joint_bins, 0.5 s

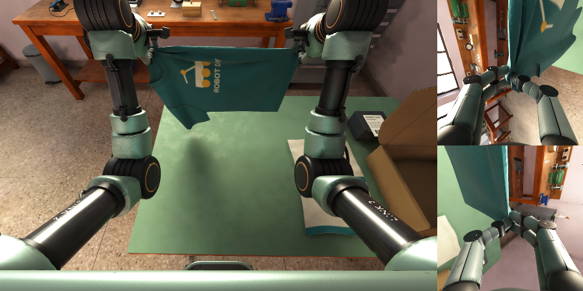R joints 47 -1 104 -1 -102 0, 685 -233 377, 75 0 -67, 67 0 75, 0, tips 0 -5 142, 12 6 144, -12 6 145. L joints 47 -8 103 -8 -101 -2, 688 196 376, 75 0 -67, -67 0 -75, 0, tips 0 8 143, 12 -9 145, -12 -8 145. Torso joints 703. Base. Head 0 54. Camera 128 0 675, 58 0 -81, 0 -100 0

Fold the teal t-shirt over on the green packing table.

142 128 112 127 139 127 0 128 128 128 128 128 128 128 128 128 143 130 111 131 139 131 0 128 128 128 128 128 128 128 128 128 128 128 128 128 128 128
